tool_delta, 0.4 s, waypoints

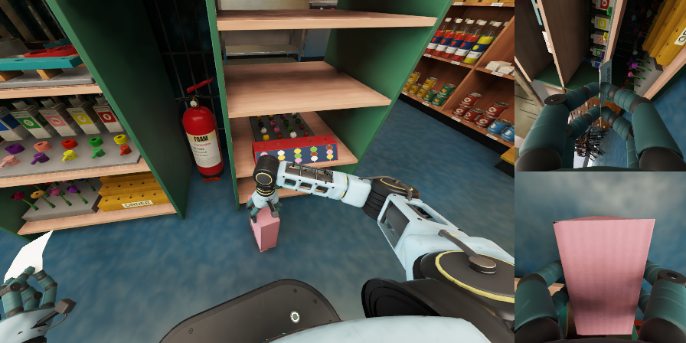R 26 557 341, 0 100 0, -94 0 -34, 64, tips 18 -38 131, 19 42 132, -19 41 132, -19 -37 131. L -513 434 100, -57 -17 80, 7 96 26, 0, tips 19 5 131, 19 -6 130, -19 -5 130, -19 7 130. Base. Head -20 45. Camera 751, 0 71 71, 100 0 0

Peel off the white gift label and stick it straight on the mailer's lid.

R500500470500500500485t500514498i500474496m500479498r500523496 L500500500t500492496i500514493m500513492r500486492 B500500500
